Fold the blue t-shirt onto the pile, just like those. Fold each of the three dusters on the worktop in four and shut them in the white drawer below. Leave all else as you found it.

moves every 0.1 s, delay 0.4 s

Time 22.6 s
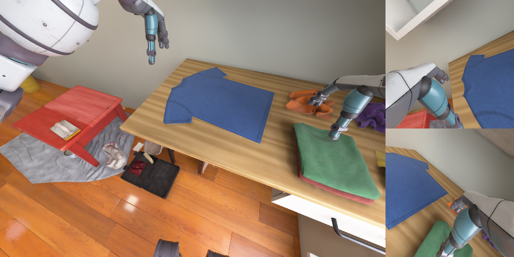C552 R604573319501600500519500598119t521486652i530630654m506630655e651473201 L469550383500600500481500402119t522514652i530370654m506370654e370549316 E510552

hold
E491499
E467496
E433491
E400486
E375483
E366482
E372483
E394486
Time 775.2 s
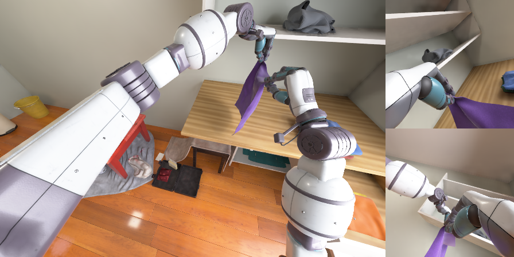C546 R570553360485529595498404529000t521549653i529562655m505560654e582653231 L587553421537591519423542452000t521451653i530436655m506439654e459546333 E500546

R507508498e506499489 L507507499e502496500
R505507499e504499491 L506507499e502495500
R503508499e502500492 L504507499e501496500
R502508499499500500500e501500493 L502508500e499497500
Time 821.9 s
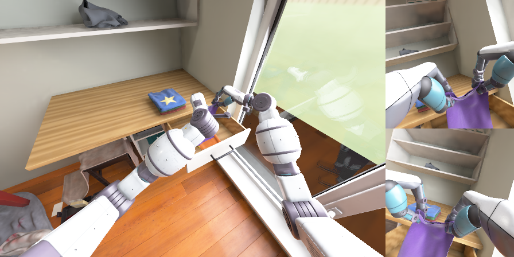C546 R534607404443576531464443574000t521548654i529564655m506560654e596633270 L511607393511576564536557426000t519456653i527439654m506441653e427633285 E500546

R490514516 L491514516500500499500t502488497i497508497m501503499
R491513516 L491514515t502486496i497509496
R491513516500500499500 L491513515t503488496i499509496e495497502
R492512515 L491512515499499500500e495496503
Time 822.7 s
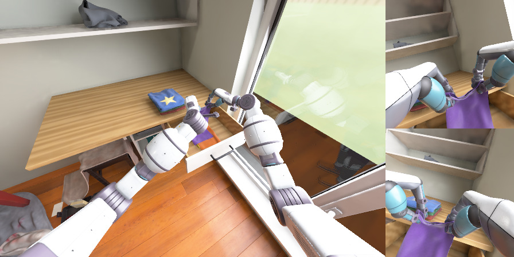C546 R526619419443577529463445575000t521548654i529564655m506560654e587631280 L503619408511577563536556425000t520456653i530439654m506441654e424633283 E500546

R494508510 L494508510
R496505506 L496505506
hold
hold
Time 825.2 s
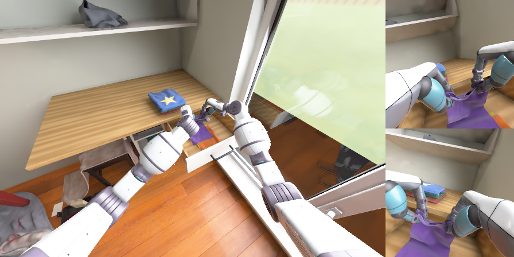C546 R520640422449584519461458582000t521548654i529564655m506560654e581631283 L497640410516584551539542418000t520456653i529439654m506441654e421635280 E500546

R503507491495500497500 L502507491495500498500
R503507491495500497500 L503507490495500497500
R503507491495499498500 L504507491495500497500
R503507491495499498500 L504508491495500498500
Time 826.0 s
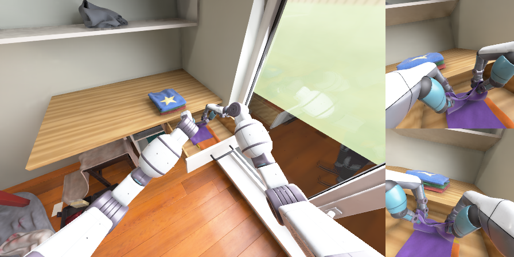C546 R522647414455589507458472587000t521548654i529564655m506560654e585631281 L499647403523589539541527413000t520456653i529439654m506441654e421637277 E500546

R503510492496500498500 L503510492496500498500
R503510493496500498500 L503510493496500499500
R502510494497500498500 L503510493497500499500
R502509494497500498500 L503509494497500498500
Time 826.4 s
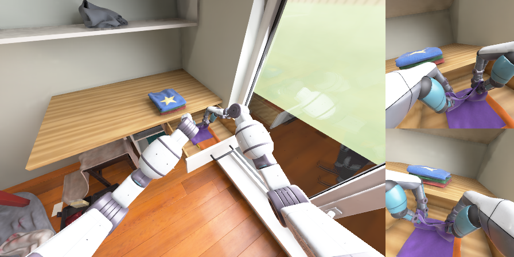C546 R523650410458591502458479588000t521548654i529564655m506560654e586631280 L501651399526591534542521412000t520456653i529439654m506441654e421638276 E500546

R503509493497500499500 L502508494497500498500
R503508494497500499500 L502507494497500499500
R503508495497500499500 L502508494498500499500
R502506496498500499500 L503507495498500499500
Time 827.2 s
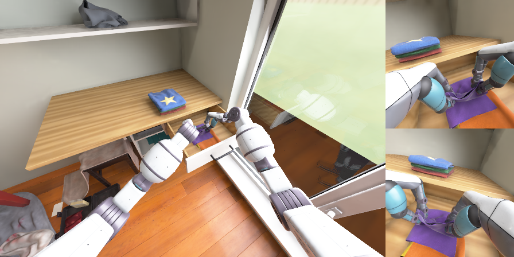C546 R526658404461592493458489590000t521548654i529564655m506560654e588632278 L503658393529592526543512410000t520456653i529439654m506441654e423640272 E500546

R502501497499499499500 L502500498499500500500
R503501495 L503500495
R504500494499500499500 L504500493499500499500e499500499
R503500493 L503501494499500499500
R501500496499500500500 L501500497
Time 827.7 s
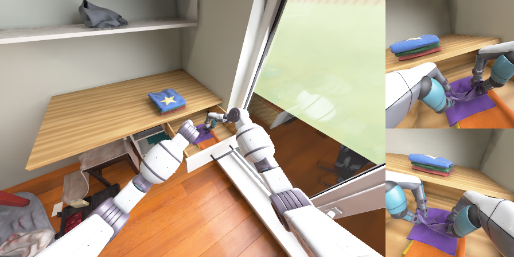C546 R526659404462592493457489590000t521548654i529564655m506560654e588632277 L503659393529592525543511410000t520456653i529439654m506441654e423641272 E500546

R500501498
hold
hold
R501500498 L502499497499500500500
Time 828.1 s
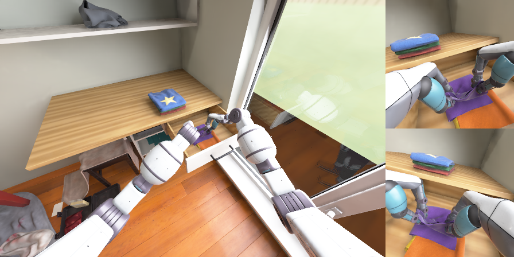C546 R527659401463592492457491590000t521548654i529564655m506560654e590633276 L504659390530592524543509410000t520456653i529439654m506441654e423641271 E500546

R502500495499500499500t503526489i500483493m501496497 L503499494t502492497i500504498m500498499
R503500493t501505496i500502498m500511500 L504500493499500499500t502503500i501489502m499487501
R503500494499500499500t499484499i499517500m500519500 L503501494t501514501i500478501m499472503
R503500496t499478500i499521500m500524501 L502500496499500500500t501517501i500476500m500479501
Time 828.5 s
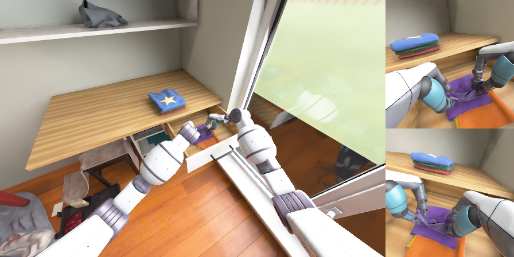C546 R527659401463592491457491590000t521548654i529564655m506560654e590633276 L504659390530592523543509410000t520456653i529439654m506441654e423641271 E500546

R501500498499500500500t500478501i499519499m500518501 Li500483499m500486499
R501501499t500491500i500510499 L501500499499500500500m500494498
R501500498499500500500 L501501498499500499500
R502500497498500499500t500501500i500501500 L501501497499500499500
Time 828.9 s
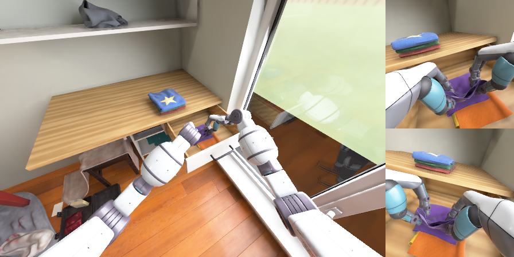C546 R528659398464593490457493590013t521541652i530574655m506575654e592633274 L506659387531592522543507410021t521464653i530424655m505421656e423642270 E500546

R502500496498500499500 L502500496498500499500
R502500496498500499500 L502500495498500499500
R502501496498500499500 L502500495498500499500
R502500496498500499500 L502501495497500499500
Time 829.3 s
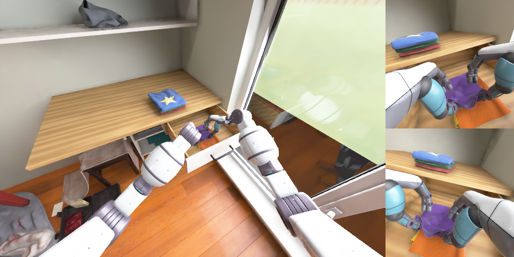C546 R529659397464593489457494590041t521527653i530589654m506588654e592633274 L506659387532593521543506410040t521472653i530412654m506412654e424642270 E500546

R502500495498500499500 L503500496
R503500495498500499500 L503500496498500499500
R503501495497500499500 L503501495498500499500
R502500496 L502501495498500499500
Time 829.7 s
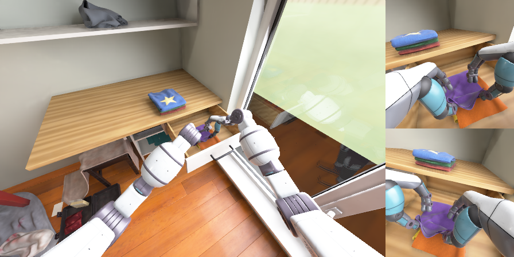C546 R530660396465593486457498590041t521528653i530589654m506588654e593633274 L507659385533593518543503410041t521473653i530412654m506411654e424642269 E500546

R502500496498500499500 L502501496498500499500
R502500497498500499500 L502500497498500499500
R502500497 L502500497498500499500
hold
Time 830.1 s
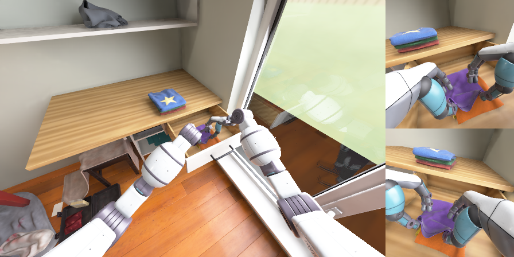C546 R531660393467593483457501590041t521528653i530589654m506588654e594633273 L508659383534593516543499410041t521473653i530412654m506411654e425643269 E500546

hold
hold
R501500499 L501500499
R502500497499500499500 L502499497
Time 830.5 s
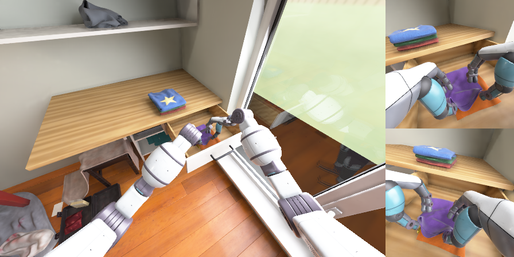C546 R532660392467593481457503590041t521528653i530589654m506588654e595632273 L509660381535593513543496410041t521473653i530412654m506411654e426643269 E500546

R502499496 L502499495
R502499496 L502499495
R503499496 L502499496499500500500e498499502
R503498496499499500500 L503498496
R502497496 L502497497
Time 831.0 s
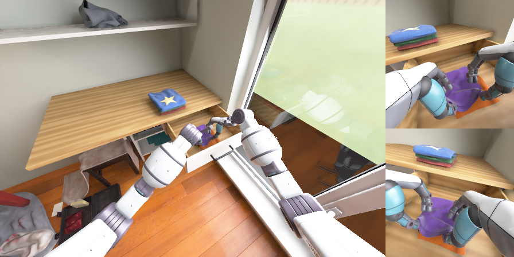C546 R532660391468593480457504590041t521528653i530589654m506588654e595632273 L509659380535593513543496410041t521473653i530412654m506411654e426643268 E500546

R501497496 L502497497
R501496497 L501496498
R501495499 L501495498
R500492500 L501492500
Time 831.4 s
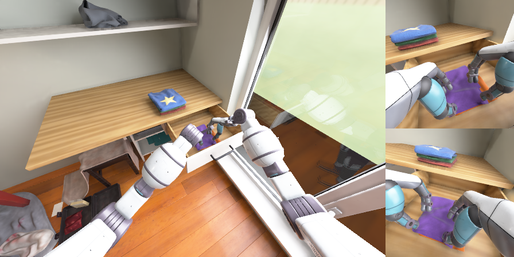C546 R533659389468593480457505590041t521528653i530589654m506588654e597632272 L510659378535593512543495410041t521473653i530412654m506411654e426643268 E500546

R500489500501500501500 L500488500501500501500
R500484500502500501500 L500484500502500501500
R500481500502500501500 L500482500502500501500
R500479500502500501500 L500480500502500501500
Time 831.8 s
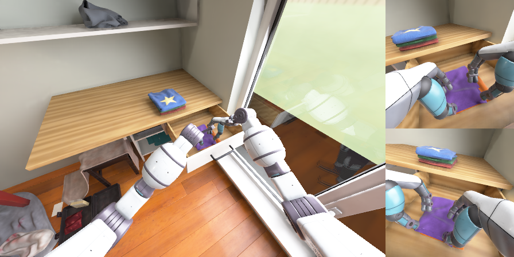C546 R534657388468593479457505590041t521528653i530589654m506588654e598632272 L511657377535593512543495410041t521473653i530412654m506411654e426643268 E500546

R500479500502500501500 L500479500502500501500
R500479500503500501500 L500478500504501502500e497495508
R500477500505501502500 L500478500505501503500e495495508
R501477499506501503500 L500477499506501503500e496495507
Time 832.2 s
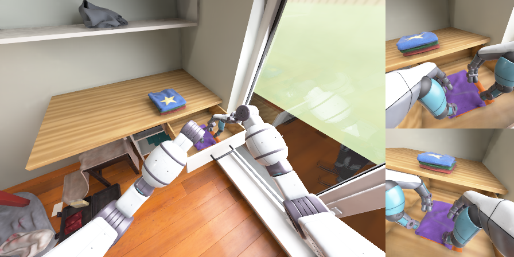C546 R534650389467593482457502590041t521528653i530589654m506588654e599631272 L511650378534593515543498410041t521473653i530412654m506411654e426642270 E500546

R501477498506501503500 L501477499506501502500e498496506
R501477498506501503500 L501477499506501503500e498496507
R501478499506501503500 L501477499505501503500e498495507
R501478499505501503500 L500477500505501503500e499495507
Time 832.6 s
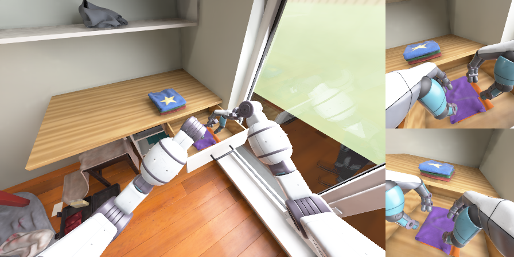C546 R533641389465593488457496590041t521528653i530589654m506588654e600631272 L511641378532593520542505410041t521473653i530412654m506411654e426641273 E500546

R501477498505500503500 L500477500505501502500e499495507
R501478498505500503500 L500479499505501502500e499496507
R501479499504501502500 L501479499505501502500e499495508
R500482499503501502500 L501482499504501502500e500495507
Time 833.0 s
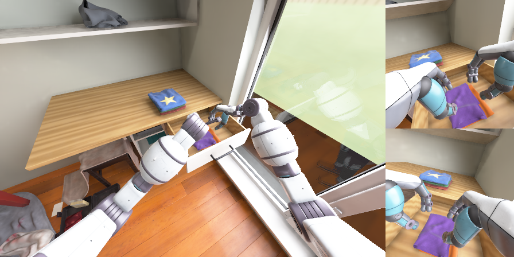C546 R534631388461592496459486590041t521528653i530589654m506588654e602631270 L511631377529592527541514410041t521473653i530412654m506411654e425639275 E500546

R501484499503500502500 L500484500503500502500e500495506
R501490499 L500490500502500501500
hold
hold
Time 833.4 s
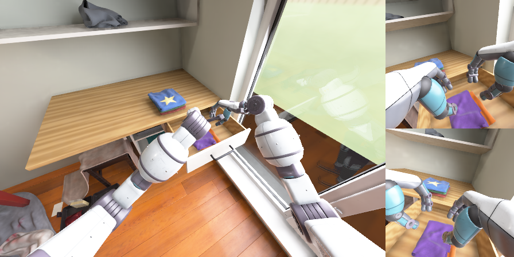C546 R534622388458591503460479589041t521528653i530589654m506588654e603631269 L511622377526590534539522410041t521473653i530412654m506411654e424637278 E500546

hold
hold
hold
R500498500501501500500 L502498496501500501500
R501496500502501500500 L505497491503501503500
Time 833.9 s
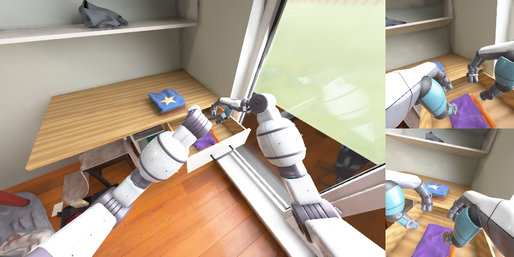C546 R534619388457590504460477589041t521528653i530589654m506588654e603631269 L511619377525590536539524411041t521473653i530412654m506411654e424636280 E500546

R501494499502501500500 L506497487504501504500
R501494498502501500500 L506497486505501504500
R501494498502501500500e498503498 L507498486505501505500
R502494499502500500500 L507498485505501505500
R501493499503500499500 L507498483505501505500
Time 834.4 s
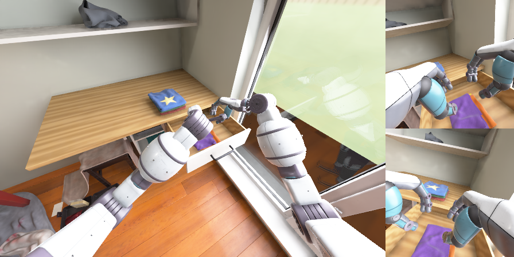C546 R534618388457590506461476589041t521528653i530589654m506588654e603631268 L512618376524590537538527411041t521473653i530412654m506411654e424636279 E500546

R502492499503501499500 L507499482506501505500e497501497
R501492498503501500500 L508499480506501506500e496501498
R501492499503501500500 L508499480506501506500
R501492499503501500500 L508500479506501506500
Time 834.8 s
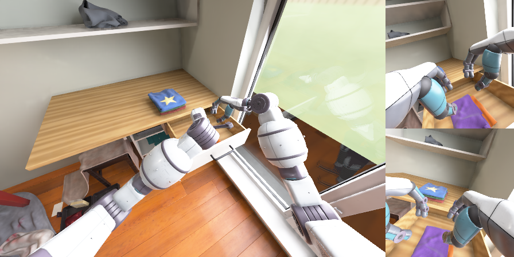C546 R535616387457590509462473589041t521528653i530589654m506588654e603632268 L514617370519588543534536413041t521473653i530412654m506411654e424637278 E500546

R501491499503501500500 L507500478506502506500
R501491499503501500500 L507500477507502507500
R501490499503501499500 L507501477507501507500e497501496
R500490499504501499500 L508503475508501506500e496502495
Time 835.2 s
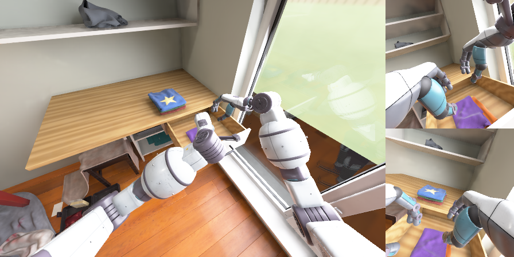C546 R535612387458590513463470588041t521528653i530589654m506588654e604632267 L517616362512585551530546416041t521473653i530412654m506411654e423638277 E500546

R500489499505502500500 L508505474510501506500e495504491
R499490499505502500500 L508511470511501506500e494507486
R500488498506502499500 L508515467512500506500e494507484
R500488498506502499500 L507521466512500506500e493508482
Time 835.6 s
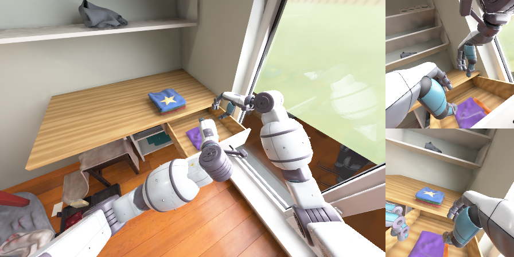C546 R536608387459589518464466587041t521528653i530589654m506588654e604632267 L519616353506580559523557421041t521473653i530412654m506411654e422639274 E500546

R500489499506502499500 L506524467512501506500e492507481
R499490499506502500500 L504527471512501506500e490506482
R500490499506502500500 L502527476512500506500e491504486
R500492499506502499500 L500527483510500505500e492503489
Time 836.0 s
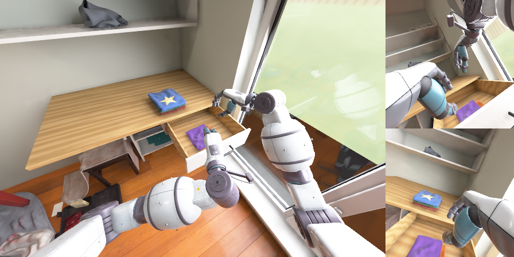C546 R536604387460588526466460585040t521528653i530589654m506588654e604633265 L522620341500570571518570431041t521473653i530412654m506411654e420641269 E500546

R500492499506502499500 L498526490509500505500e492501492
R500494499504501500500 L497525495507500503500e493500493
R500494500504501500500 L496525497505499502500e495501494
R499495500503502499500 L496525499504499502500
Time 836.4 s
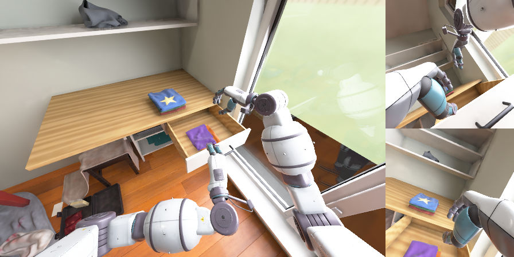C546 R536599386462586534468453582040t521528653i530589654m506588654e603634264 L524629329496556582511582444041t521473653i530412654m506411654e416644262 E500546

R499496499503502499500 L496525500504499502500
R500495499503501500500 L495524501504500501500
R500496499503501500500 L495524501504500501500e498500497
R500496500503501500500 L495524503504499501500e499500499
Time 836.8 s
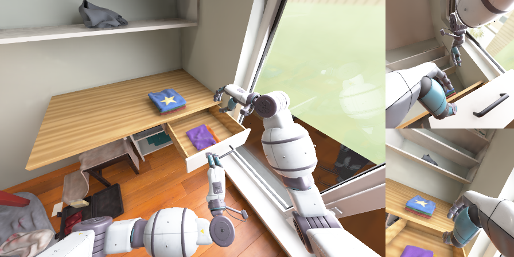C546 R536596386463583541469447579040t521528653i530589654m506588654e603635262 L522639326493547588507588454041t521473653i530412654m506411654e413644259 E500546

R499497500502501500500 L495523504503499501500e501501499
R500498500502501500500 L495522505503499501500e501501499
R500498499502501499500 L495521506503499501500e501500500
R500499499502501499500 L495520506502500501500
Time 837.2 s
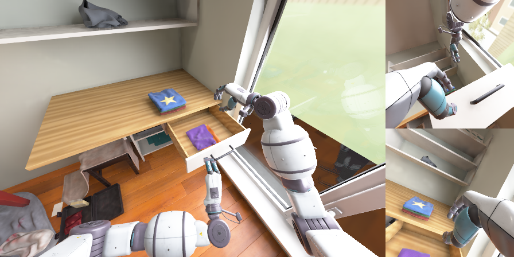C546 R536594386465582545471444578040t521528653i530589654m506588654e602636262 L520649327492541591505591459041t521473653i530412654m506411654e412645257 E500546

R500499500502501500500 L496517506502500501500
L498511504
hold
hold
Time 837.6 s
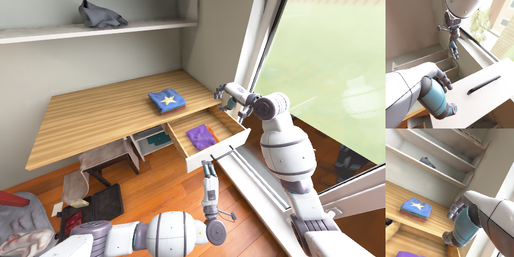C546 R536593386466581548471442576040t521528653i530589654m506588654e601637261 L518658329490536593505593464041t521473653i530412654m506411654e413645257 E500546

hold
L497500503
L495501507
L494500509
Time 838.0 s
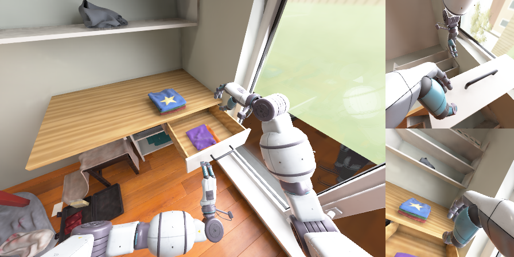C546 R536593386466580550472441576040t521528653i530589654m506588654e600637260 L517663330489534593504594466041t521473653i530412654m506411654e413645256 E500546

L495500509
L495499509
L495500510
L495500510
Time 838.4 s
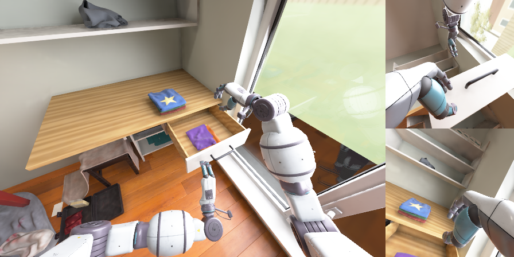C546 R536593386466580550472441576040t521528653i530589654m506588654e600637260 L516663332489534593504594466041t521473653i530412654m506411654e412645257 E500546

L494500510m500500501
L494500511m500499501e495495507
L493501512
L492501514m500498501
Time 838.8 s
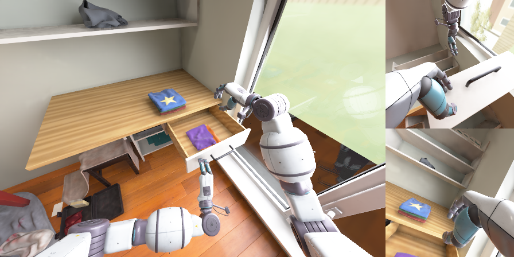C546 R536593386466580550472441576040t521528653i530589654m506588654e600637260 L514663335489534593504594466041t521473653i530412654m506412653e411644258 E500546

L491501516m500498502
L490500517
L490501519
L489501520m500497501e493493509
